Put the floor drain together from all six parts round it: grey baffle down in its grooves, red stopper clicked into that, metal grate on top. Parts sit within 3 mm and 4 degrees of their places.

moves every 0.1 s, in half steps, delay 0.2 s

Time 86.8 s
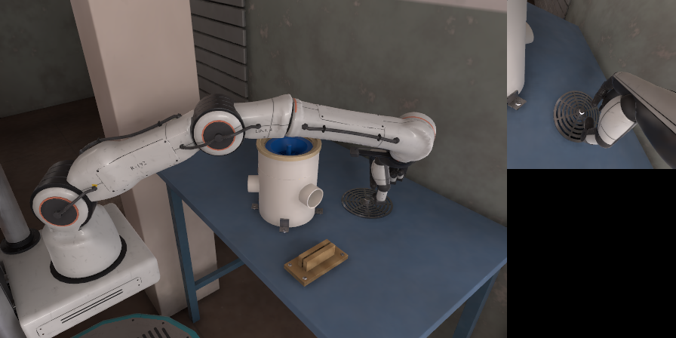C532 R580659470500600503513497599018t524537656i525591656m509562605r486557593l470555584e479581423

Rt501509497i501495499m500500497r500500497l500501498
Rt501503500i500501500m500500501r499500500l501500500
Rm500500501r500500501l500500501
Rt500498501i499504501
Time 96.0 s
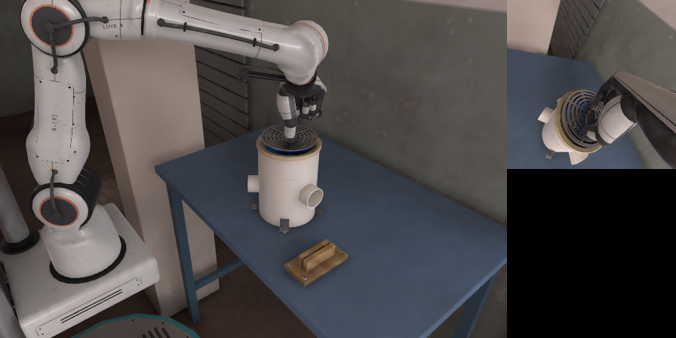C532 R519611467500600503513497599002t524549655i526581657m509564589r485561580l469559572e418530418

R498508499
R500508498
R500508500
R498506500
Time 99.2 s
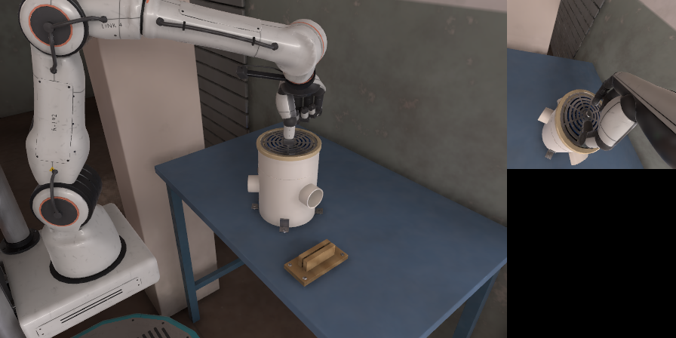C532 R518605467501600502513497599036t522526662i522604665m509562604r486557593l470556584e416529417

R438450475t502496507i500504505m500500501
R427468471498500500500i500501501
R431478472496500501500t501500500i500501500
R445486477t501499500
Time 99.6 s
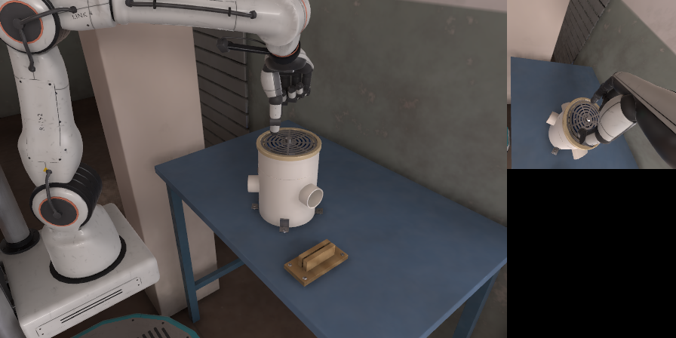C532 R507594462502600502514498599049t522518677i521615678m509562605r486557593l470555584e403528416

R461492483t499499500
R479498491
hold
hold
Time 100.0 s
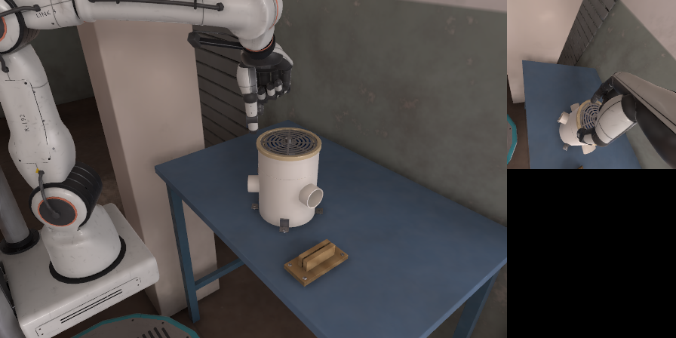C532 R498592458502600501514499599050t522517677i521615678m509562606r486557593l470555584e394527415

hold
hold
hold
hold
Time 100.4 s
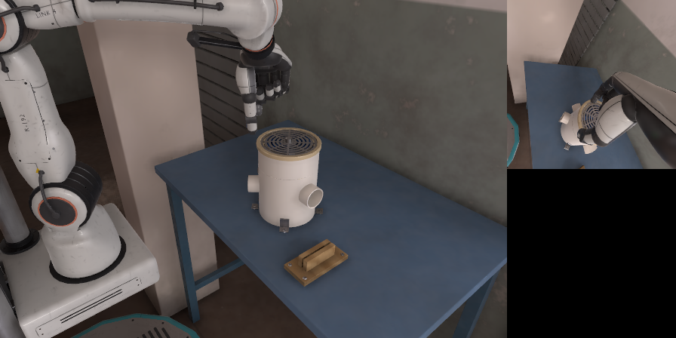C532 R498592458501600500514500599050t522517677i521615678m509562606r486557593l470555584e395527415

R500500498
hold
hold
R500500500
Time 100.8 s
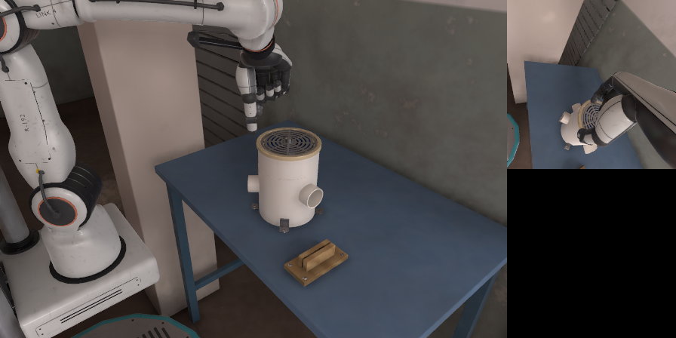C532 R498592458501600500514500599050t522517677i521615678m509562606r486557593l470555584e395527415

hold
hold
hold
hold
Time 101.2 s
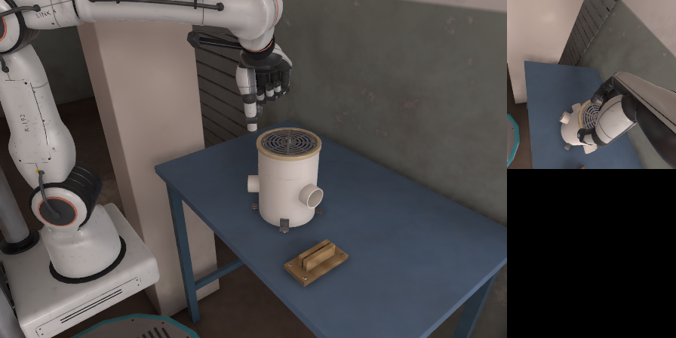C532 R498592458501600500514500599050t522517677i521615678m509562606r486557593l470555584e395527415

done
